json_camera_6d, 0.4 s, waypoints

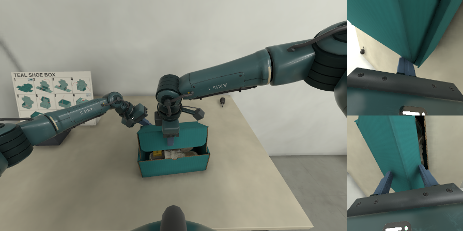R -15 64 510, -3 60 80, 9 80 -59, 66. L -115 50 675, 57 51 65, -80 50 31, 0. Base. Head 0 39. Camera 561, 0 -78 -63
{"right": {"position": [-0.015, 0.064, 0.510], "rotation": [0.996, -0.056, 0.076, 0.090, 0.802, -0.591], "gripper": 0.066}, "left": {"position": [-0.115, 0.050, 0.675], "rotation": [0.165, 0.699, -0.696, -0.805, 0.503, 0.315], "gripper": 0.000}, "base": [0.000, 0.000, 0.000], "head": [-0.001, 0.680]}

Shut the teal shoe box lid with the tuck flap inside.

{"right": {"position": [-0.014, 0.092, 0.526], "rotation": [0.996, -0.054, 0.073, 0.087, 0.805, -0.587], "gripper": 0.066}, "left": {"position": [-0.115, 0.053, 0.675], "rotation": [0.164, 0.696, -0.699, -0.806, 0.503, 0.312], "gripper": 0.000}, "base": [0.000, 0.000, 0.000], "head": [-0.001, 0.679]}
